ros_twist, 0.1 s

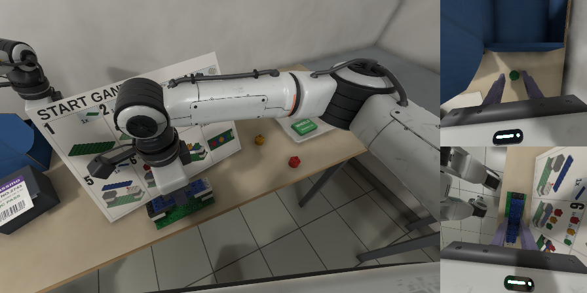R 341 72 877, 1 0 -100, 93 36 1, 31. L 571 436 847, -7 15 -99, 90 44 0, 48. Base. Head -6 52. Camera 143 -8 1293, 62 -6 -78, -10 -100 0

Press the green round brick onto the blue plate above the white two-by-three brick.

right_twist: {linear: {x: 0.000, y: 0.000, z: 0.010}, angular: {x: 0.00, y: 0.00, z: 0.00}}
right_gripper: {position: 0.016}
left_twist: {linear: {x: 0.004, y: 0.000, z: -0.067}, angular: {x: 0.00, y: 0.00, z: 0.00}}
left_gripper: {position: 0.048}
cmd_vel: {linear: {x: 0.000, y: 0.000}, angular: {z: 0.00}}
head: {pan: 0.00, tilt: 0.00}
